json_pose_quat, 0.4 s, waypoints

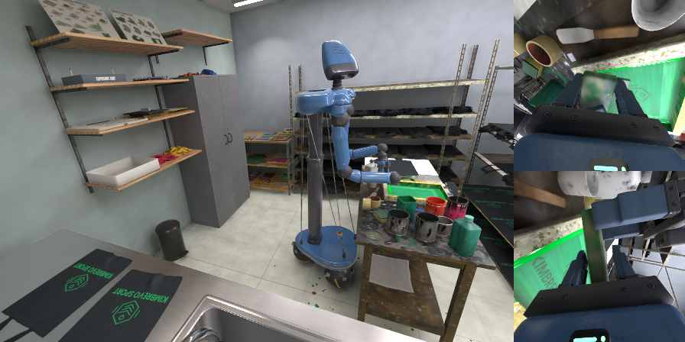R 441 58 136, 3 92 -39, -16 39 91, 46. L 394 79 137, 15 -39 -91, 55 80 -25, 61. Base. Camera 243 -1805 909, -42 83 -36, 91 41 -9
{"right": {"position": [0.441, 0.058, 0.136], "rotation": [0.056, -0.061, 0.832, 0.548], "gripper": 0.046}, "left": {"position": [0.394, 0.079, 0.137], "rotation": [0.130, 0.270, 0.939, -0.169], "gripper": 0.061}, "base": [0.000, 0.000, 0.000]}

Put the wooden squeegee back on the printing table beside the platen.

{"right": {"position": [0.448, -0.074, 0.197], "rotation": [0.104, 0.016, 0.833, 0.544]}, "left": {"position": [0.394, 0.067, 0.134], "rotation": [0.126, 0.258, 0.944, -0.162], "gripper": 0.052}}
